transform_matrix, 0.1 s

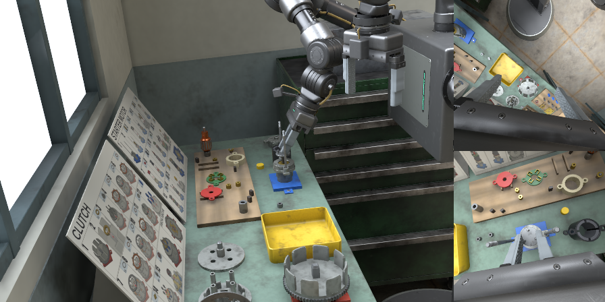R 448 -100 909, 49 -1 -87, -2 -100 0, 27. L 320 271 1160, 0 0 -100, -47 88 0, 110. Base. Camera 637 1266 1490, -2 -92 -39, -99 6 -10
right matrix: 0.869 -0.016 0.495 0.448 -0.015 -1.000 -0.006 -0.100 0.495 -0.002 -0.869 0.909; gripper: 0.027
left matrix: -0.882 -0.471 -0.002 0.320 -0.471 0.882 -0.002 0.271 0.002 -0.001 -1.000 1.160; gripper: 0.110
base: 0.000 0.000 0.000

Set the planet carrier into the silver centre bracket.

right matrix: 0.868 -0.015 0.496 0.448 -0.014 -1.000 -0.007 -0.100 0.496 -0.001 -0.869 0.895; gripper: 0.000
left matrix: -0.882 -0.471 -0.001 0.320 -0.471 0.882 -0.002 0.271 0.002 -0.001 -1.000 1.160
